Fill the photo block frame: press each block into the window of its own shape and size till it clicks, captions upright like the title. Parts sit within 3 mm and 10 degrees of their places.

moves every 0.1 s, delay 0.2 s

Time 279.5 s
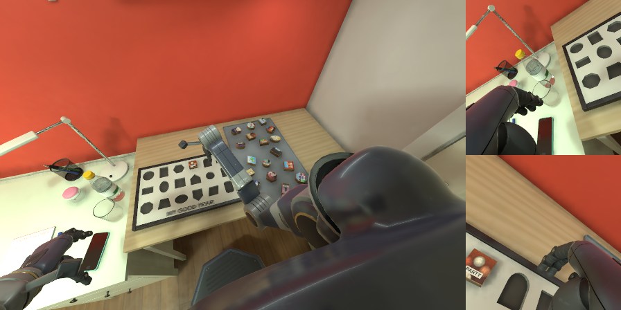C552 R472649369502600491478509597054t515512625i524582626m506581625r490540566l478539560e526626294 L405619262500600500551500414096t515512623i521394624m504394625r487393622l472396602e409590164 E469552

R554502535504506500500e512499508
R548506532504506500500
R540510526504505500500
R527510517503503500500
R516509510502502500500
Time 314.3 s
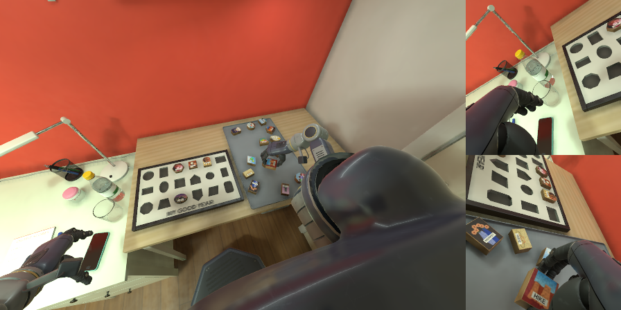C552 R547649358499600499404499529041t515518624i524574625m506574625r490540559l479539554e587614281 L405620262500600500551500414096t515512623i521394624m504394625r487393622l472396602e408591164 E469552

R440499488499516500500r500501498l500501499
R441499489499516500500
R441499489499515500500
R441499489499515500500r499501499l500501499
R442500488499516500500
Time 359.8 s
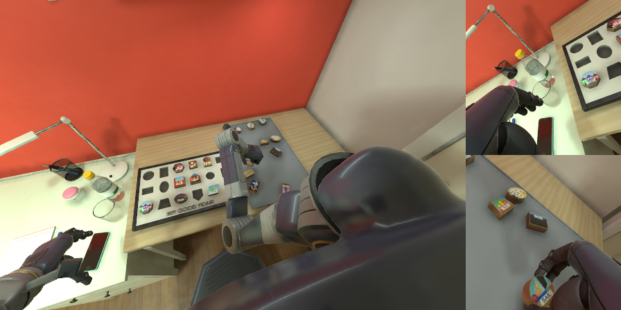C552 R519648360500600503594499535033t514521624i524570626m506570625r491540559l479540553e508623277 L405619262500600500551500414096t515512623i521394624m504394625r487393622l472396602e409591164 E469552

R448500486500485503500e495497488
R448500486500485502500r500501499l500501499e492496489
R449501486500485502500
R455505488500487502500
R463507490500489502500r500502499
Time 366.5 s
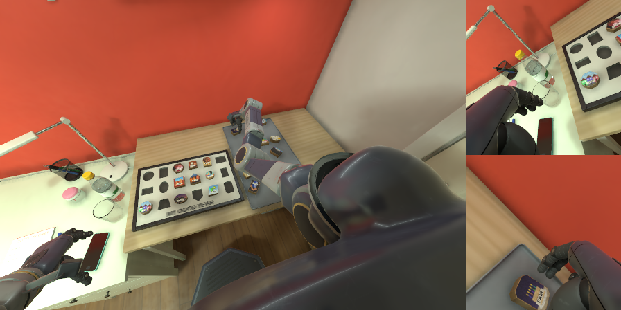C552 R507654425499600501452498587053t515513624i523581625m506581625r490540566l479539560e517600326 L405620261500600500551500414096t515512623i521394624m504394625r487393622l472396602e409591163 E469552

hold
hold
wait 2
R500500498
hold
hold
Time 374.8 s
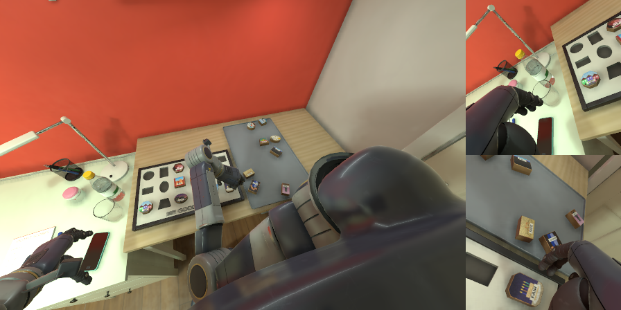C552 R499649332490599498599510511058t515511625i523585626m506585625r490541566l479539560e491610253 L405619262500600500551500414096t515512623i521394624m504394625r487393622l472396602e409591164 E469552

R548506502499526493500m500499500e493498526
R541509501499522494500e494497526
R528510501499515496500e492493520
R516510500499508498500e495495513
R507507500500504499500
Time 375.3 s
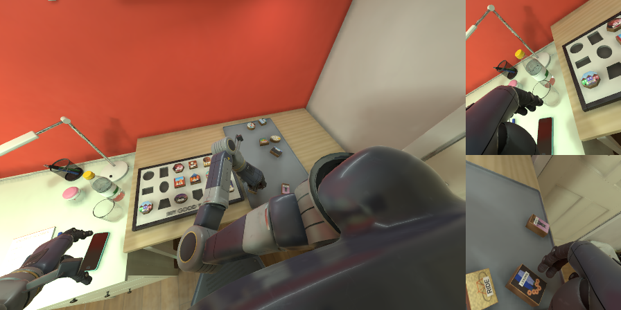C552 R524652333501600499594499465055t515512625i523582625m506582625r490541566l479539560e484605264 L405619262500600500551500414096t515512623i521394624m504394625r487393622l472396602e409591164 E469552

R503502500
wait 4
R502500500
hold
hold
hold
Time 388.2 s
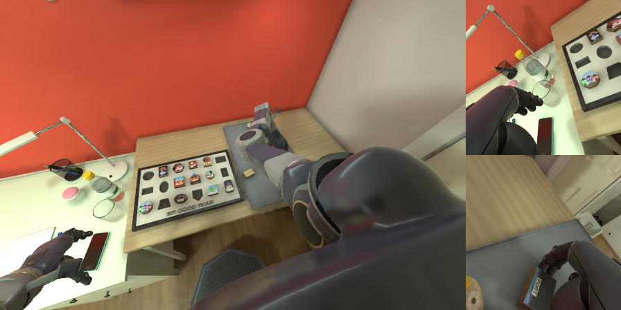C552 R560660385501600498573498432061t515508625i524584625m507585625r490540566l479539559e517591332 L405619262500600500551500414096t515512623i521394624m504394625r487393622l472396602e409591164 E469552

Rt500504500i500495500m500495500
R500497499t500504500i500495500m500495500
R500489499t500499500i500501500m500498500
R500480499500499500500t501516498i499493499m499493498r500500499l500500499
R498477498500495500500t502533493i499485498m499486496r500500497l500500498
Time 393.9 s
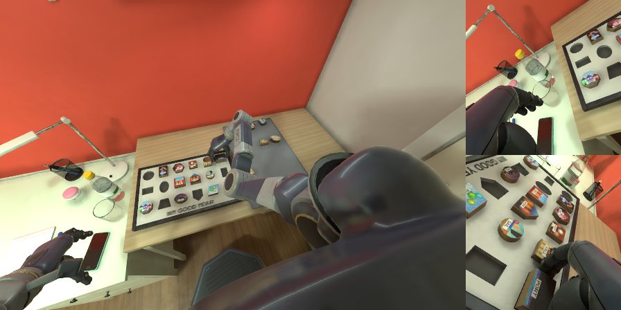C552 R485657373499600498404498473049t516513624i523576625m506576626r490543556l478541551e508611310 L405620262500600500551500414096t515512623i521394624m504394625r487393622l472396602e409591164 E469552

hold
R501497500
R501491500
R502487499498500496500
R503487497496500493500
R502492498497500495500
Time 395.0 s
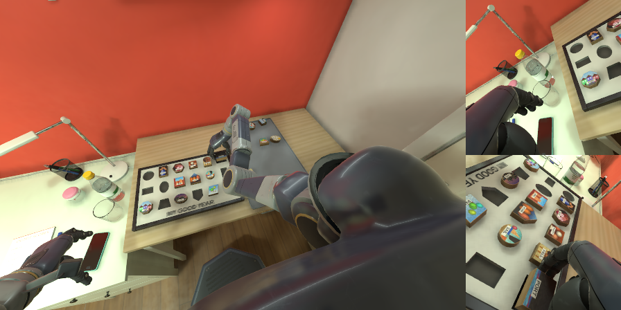C552 R486653372506600494404504473049t516512624i523576625m506576625r490543556l478541551e507609311 L405619262500600500551500414096t515512623i521394624m504394625r487393622l472396602e409591164 E469552

R501510498
R500506499501499501500
R499504501
R498502501501500501500
R499501500501500502500
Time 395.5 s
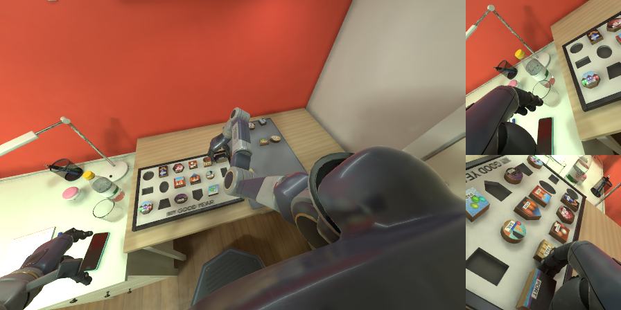C552 R485657372505600495404504472049t514512624i524576626m506577626r490543556l478541551e508610311 L405619262500600500551500414096t515512623i521394624m504394625r487393622l472396602e409591164 E469552

R500501500502500504500t502517498
R501501499503500505500
R502502499503500504500
R502502499e498500498
R501502499500500501500
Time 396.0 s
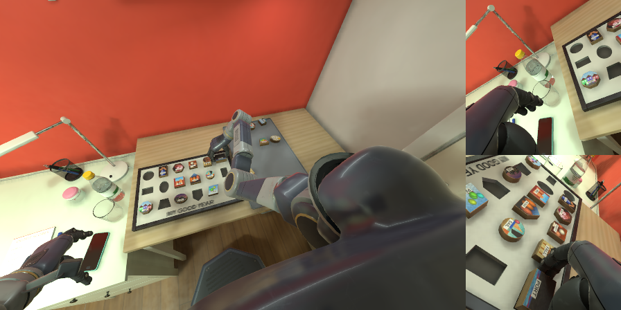C552 R485657372500600499404499472049t516512624i524576626m506576625r490543556l478541551e508611310 L405619262500600500551500414096t515512623i521394624m504394625r487393622l472396602e409591164 E469552

R501502499
hold
Rt500513499i499493499m500494499
R501503499t500504500i500498500m500498500
Rt500499500i500501500m500501500
Rt500498500i500502500m500502500
R501501499t500496500i500503500m500503500
R501494499t500495500i500504500m500504500
R502487499t500494500i500506500m500506500r500498504l500500503
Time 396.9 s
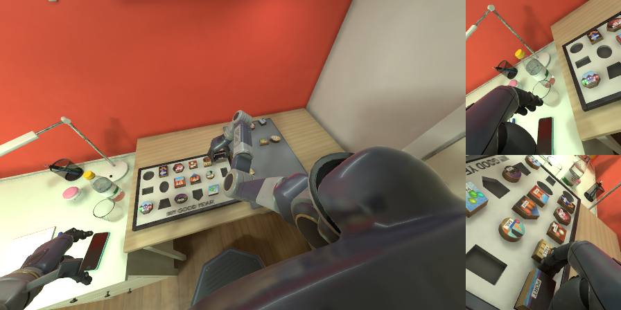C552 R485658373499600500404499472051t516512624i524578626m506578626r490543556l478541551e508611309 L405620262500600500551500414096t515512623i521394624m504394625r487393622l472396602e409591164 E469552

R509485501501500497500l500499503
R516488503502500493500t500501500r500498507l501498506
R520494505503500491500l500499503
R521499505503500490500r500500504
R514505503m500500499r500500502l500500502
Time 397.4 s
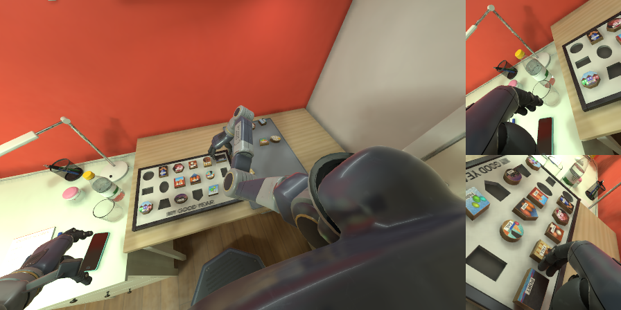C552 R487653373502600500404502472063t515507624i524584626m506584626r490541559l478541553e508611310 L405620262500600500551500414096t515512623i521394624m504394625r487393622l472396602e409591164 E469552

R505508501501500498500r500500502
R501512499r500500502
R501517499l501500502
R502517500
R503516500m500501501
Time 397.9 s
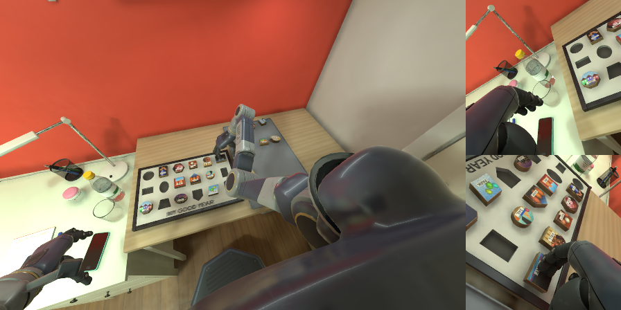C552 R494654375512599504405513473060t516509624i524583625m506584625r490541565l478540558e510612310 L405620262500600500551500414096t515512623i521394624m504394625r487393622l472396602e409591164 E469552

Ri499504501m500502501
hold
R503513500500500496500t499501500i499502501m500501501
R503502500t500506500i500499501m500498501
R504490500t500510500i500496500m500496500r500500497l500500498
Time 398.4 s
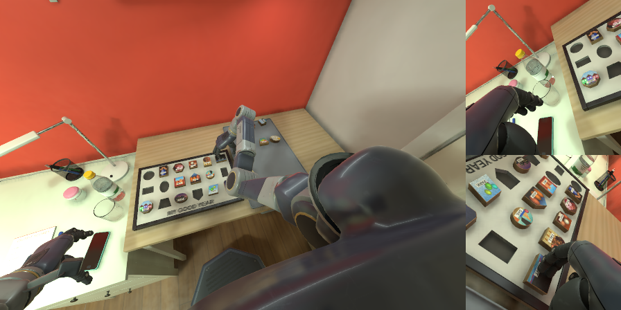C552 R493654376510599504404510472058t516509624i524581625m506582624r490541566l479540559e510612312 L405620262500600500551500414096t515512623i521394624m504394625r487393622l472396602e409591165 E469552

R507487502501504498500t500501500i501500500m500499500r500499500l500499500
R512488504501509499500i500502500
R522492508500517501500r500500502e500498502
R531494514500525502500l500500501
R539497519500532502500
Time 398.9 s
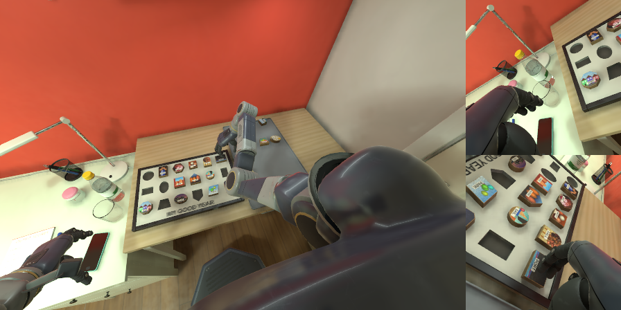C552 R497650376513599503403513479053t515513624i524581625m506581625r490540565l479539559e510611310 L405619262500600500551500414096t515512623i521394624m504394625r487393622l472396602e409591163 E469552

R544499522500536503500
R546499523501536503500
R546500521502536502500
R545500520502537502500e503499503
R545499521502537502500e501497505
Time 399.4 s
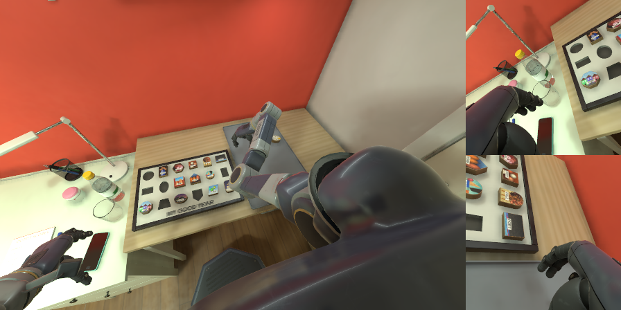C552 R518649387507600496408508538056t515511624i524582625m506582625r490540566l478539560e513611313 L405619262500600500551500414096t515512623i521394624m504394625r487393622l472396602e409591164 E469552

R545499522503537501500e502497505
R545500521503537501500e502497505
R545501521503537501500e502496506
R544502521503536500500e502495506
R539505518504532499500e502495506
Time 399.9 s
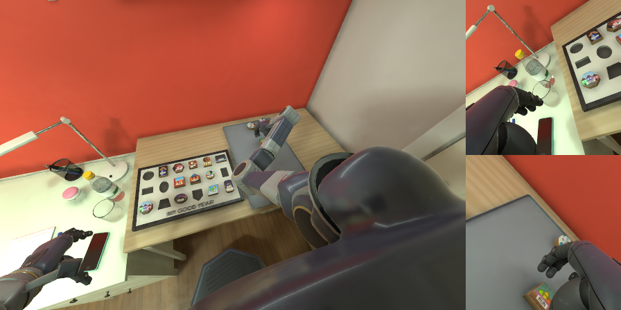C552 R542649399500600497456503590056t515511624i524582625m506582625r490540566l478539560e515610316 L405619262500600500551500414096t515512623i521394624m504394625r487393622l472396602e409591164 E469552

R532509515503527499500
R522510511502519499500
R512510507502510499500
R505506502501504499500
hold
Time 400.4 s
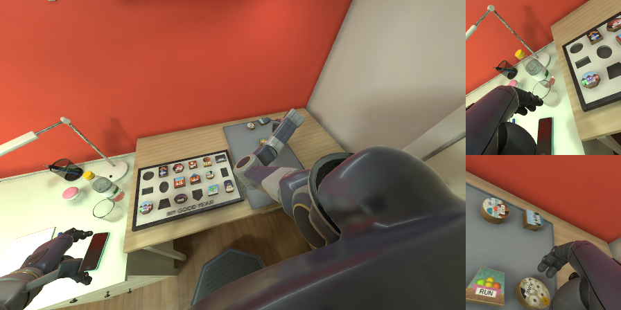C552 R562653408500600502510498600056t515511624i524582625m506582625r490540566l478539560e517607320 L405619262500600500551500414096t515512623i521394624m504394625r487393622l472396602e409591164 E469552

R499500499500500500500
hold
R500501500t500505500i500496500m500496500
R500511500t500506500i500495500m500495500
R500519499500499500500i500495500m500495500
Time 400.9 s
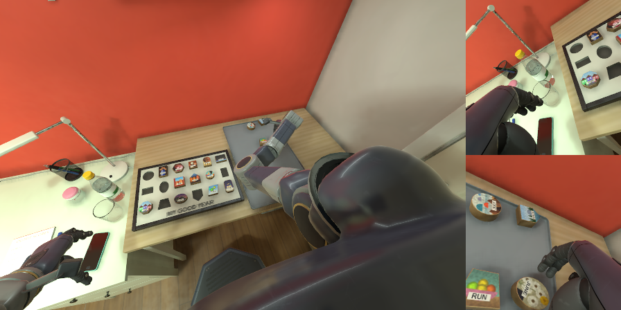C552 R563654409500600502514498599056t515511624i524582625m506582625r490540566l478539560e517608319 L405619262500600500551500414096t515512623i521394624m504394625r487393622l472396602e409591164 E469552

R500514499t500504500i500495500m500495500
Rt500504500i500495500m500495500
R500500499i500495500m500495500
Rt500504500i500495500m500495500
Rt500499500i500495500m500501500
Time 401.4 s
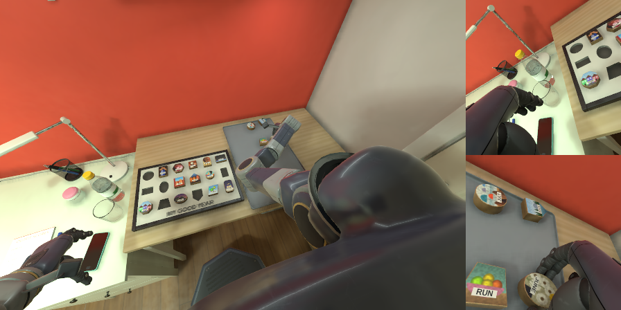C552 R563660409500600502513498599041t515518624i524575625m506574625r490540566l478539560e518609318 L405619262500600500551500414096t515512623i521394624m504394625r487393622l472396602e409591164 E469552

R500498499t500508499i500496499m500497499r500500499
R500489499t502525494i499489497m500489496r500500497l501501498
R499479499500499500500t504540485i498482494m499481493
R494477496500497500500t505542483i497480493m499480492r500500497l501500497
R487479492500494500500t505542483i497478493m499479492r500500497l501500497
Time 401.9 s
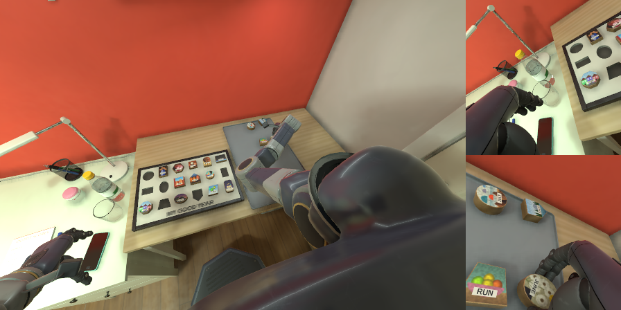C552 R563658409500600502513498599036t515520624i524571625m506572625r490540565l479539559e518609319 L405619262500600500551500414096t515512623i521394624m504394625r487393622l472396602e409591164 E469552

R474485485500489501500m500478492r500500497e486504489
R462491478500485501500r500500497l500500498e483508481
R452495473500481501500r500500497l500500498e485513473
R446497469500478501500e487515469
R443499468499476502500r500501497l500501498e490514469
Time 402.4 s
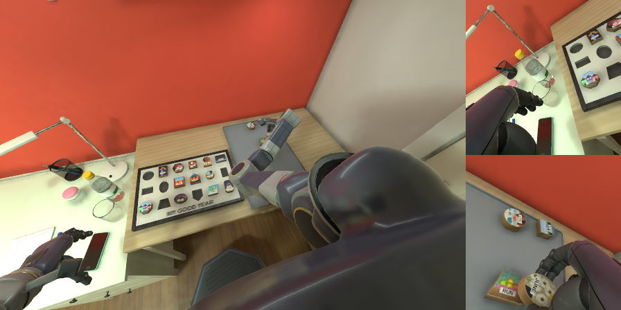C552 R554649404499600503500497600034t515522624i524571625m506571625r490540561l479539555e512610314 L405619262500600500551500414096t515512623i521394624m504394625r487393622l472396602e409590164 E469552

R443500468499476502500e493513470
R443501468499476501500e495511471
R443501468499476501500r499501499l500501499e496510473
R443500468499477502500e498508476
R443500468499477502500e498506479
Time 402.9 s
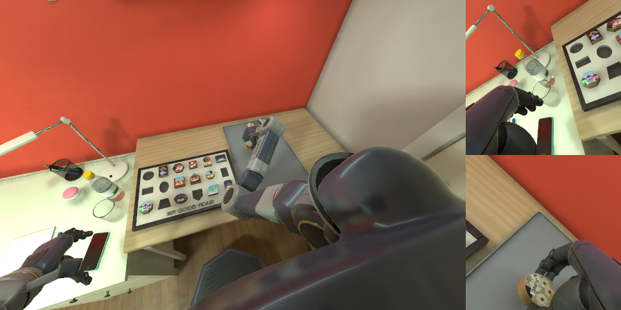C552 R520648386497600502454497589034t515522624i524571625m506571625r490541557l479540552e507618296 L405619262500600500551500414096t515512623i521394624m504394625r487393622l472396602e409591164 E469552

R443500468498476501500r500501499l500501499e498503483
R443500469498476501500e497501486
R443500469499477502500e495500488
R443500468499477502500e493499491
R443499468499477501500e491496494
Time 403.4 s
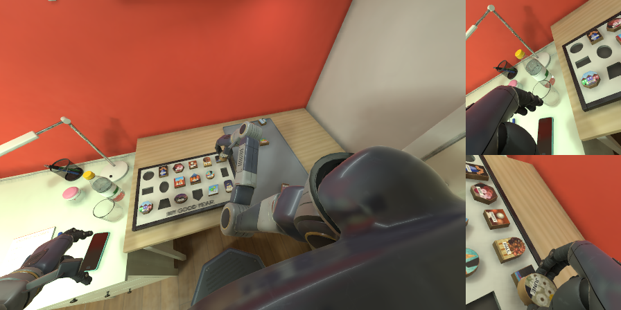C552 R488648368496600498420498560034t515522624i524571625m506571625r490542556l478542551e506621285 L405620262500600500551500414096t515512623i521394624m504394625r487393622l472396602e409591164 E469552

R443499469499477500500e489493497
R443499469498477501500e486491500
R444500469498477501500e484490502
R444500469499477501500e482487504
R445501470499477501500e481485506
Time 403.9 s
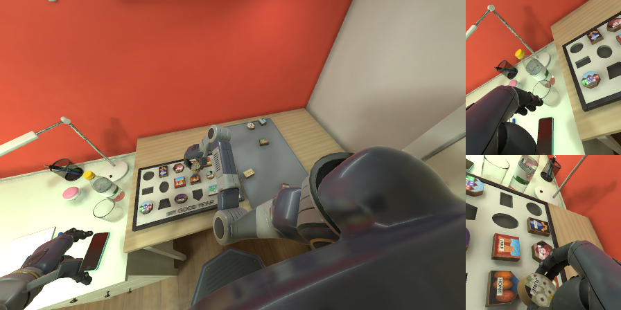C552 R455648351497600494402498519034t515522624i524571625m506571625r490542556l478542551e501619281 L405620262500600500551500414096t515512623i521394624m504394625r487393622l472396602e409591164 E469552

R451503473499480501500e482484507
R459506477500484501500
R472507484500489501500
R485507491500493500500
R495504496
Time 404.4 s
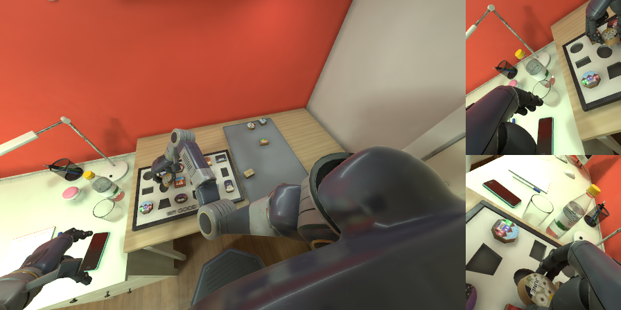C552 R427650335500600491402498479034t515522624i524571625m506571625r490542556l478542551e491611284 L405619262500600500551500414096t515512623i521394624m504394625r487393622l472396602e409591164 E469552

R500500499500500501500
hold
hold
R502506500t504539485i497480494m499480492r500501500
R502511500501501500500t503532490i498483496m499484494
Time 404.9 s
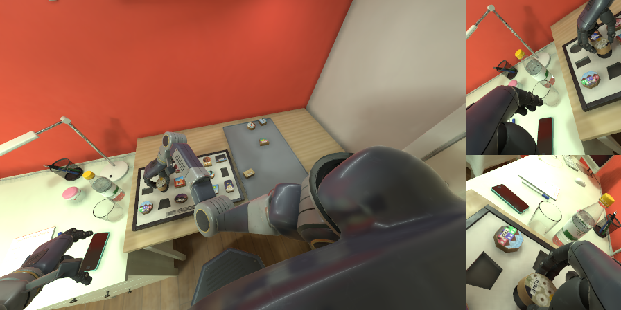C552 R422652332500600491404497473034t515522624i524571625m506571625r490542556l478542551e490609285 L405619262500600500551500414096t515512623i521394624m504394625r487393622l472396602e409591164 E469552

R502510500t503527492i498486497m499486495
R501506500t502523494i499487497m500488496
R501503501t502521495i498489498m500489497
R500501502501500500500t501519496m500490497
R500500502503500501500t501518496i499491498
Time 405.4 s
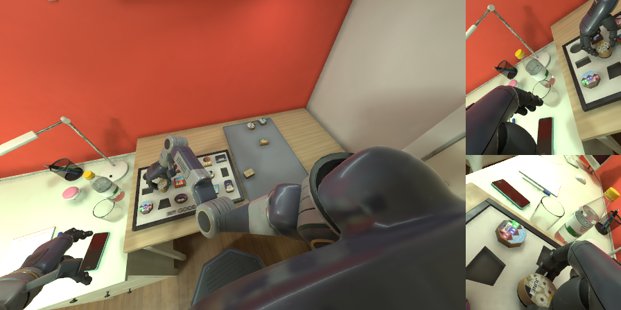C552 R422656332500600492404498474035t516521624i524571625m506571625r490543556l478542551e491610285 L405619262500600500551500414096t515512623i521394624m504394625r487393622l472396602e409591164 E469552

R501501501504500501500m500491497
R502502500505500501500t501517496i499492498m500492497
R502502499505500502500
Rt500516497m500492498
R502501500501501500500
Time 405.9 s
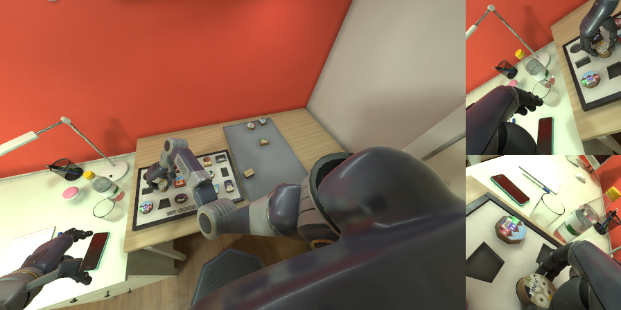C552 R422658333499600497404498473036t516520624i524571626m506571625r490543556l478542551e492611284 L405619262500600500551500414096t515512623i521394624m504394625r487393622l472396602e409591164 E469552

R501500500
hold
Rt500512498i499494499m500494498
Rt500504500i500498500m500498500
R501501501t500499500i500501500m500501500
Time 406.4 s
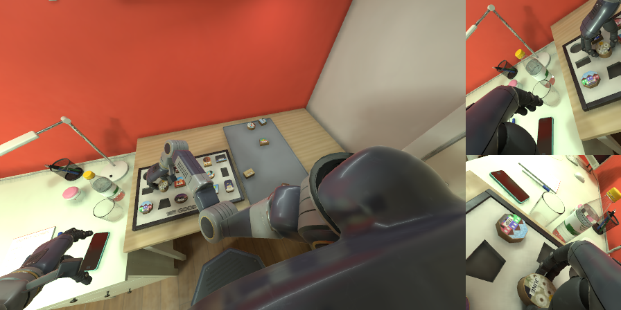C552 R422658333498600500403498474036t516520624i524571625m506571625r490543556l478542551e493613283 L405619262500600500551500414096t515512623i521394624m504394625r487393622l472396602e409591164 E469552

Rt500498500i500502500m500502500
R502499500t499497500i500503500m500503500
R502492500t499495500i500504500m500504500
R502485499t499497500i500504500m500504500r500498503l501498502
R507485500501499497500t499499500r500497504l500499503
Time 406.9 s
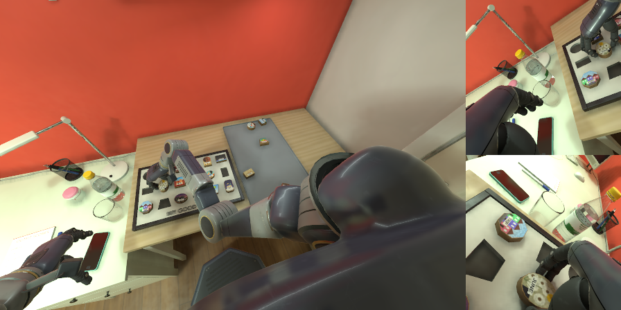C552 R422657333498600500403499474042t516517625i524574626m506574626r490543556l478542551e493612283 L405619262500600500551500414096t515512623i521394624m504394625r487393622l472396602e409591164 E469552

R512489501502500493500r500499505l500499504
R515495503502500490500r500499503l500499503
R516500503502500490500t500501500l501497504
R511505502501500494500r500500502l501498503
R505508500r500500502l501500503
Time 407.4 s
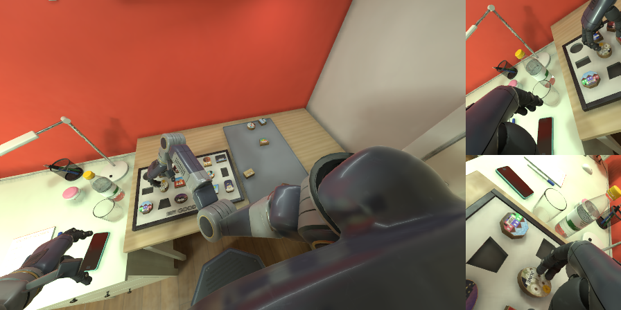C552 R427652334507600503404508474047t515515625i524578626m506578626r490541561l478540555e492612283 L405619262500600500551500414096t515512623i521394624m504394625r487393622l472396602e409591164 E469552

R502512499500500499500r500500502l500500502
R502517499r500500502l500500501e500500499
R503518500i500502500r500500502l500500501
Ri500504501r500500502
Rm500504501
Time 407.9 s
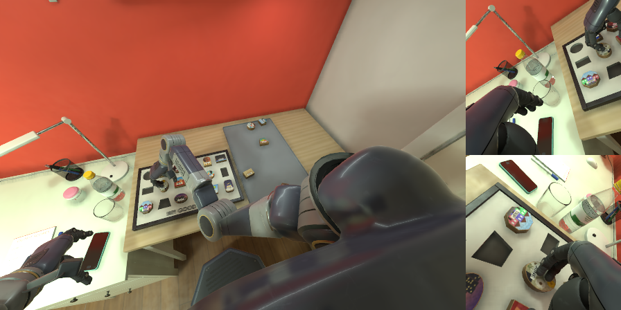C552 R428655336511599503404511474044t515516625i524574625m506575625r490540564l478538559e491612284 L405620262500600500551500414096t515512623i521394624m504394625r487393622l472396602e409591165 E469552

Ri500506502m500505502
R506513500i500507502m500506502
R506502500i500508502m500507502
R506491501i500508502m500507502
R508487501500502498500i500506501
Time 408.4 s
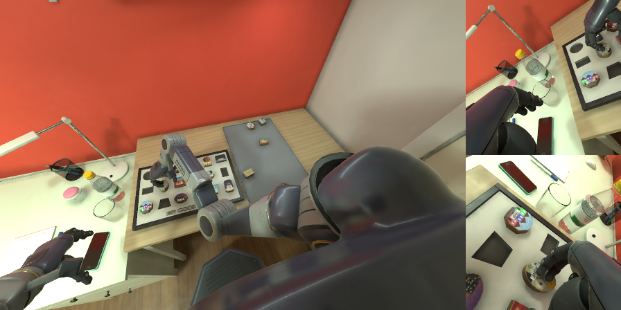C552 R428654336511599503404511474045t515516625i524575625m506576625r490540566l479539560e491612284 L405620262500600500551500414096t515512623i521394624m504394625r487393622l472396602e409591165 E469552

R515487502501506500500i500499500m500499500
R530491503500511501500i500496499m500497499
R542494505500516502500
R552497509500520503500m500498499e524519484
R558499511499523503500i500499500e527519484
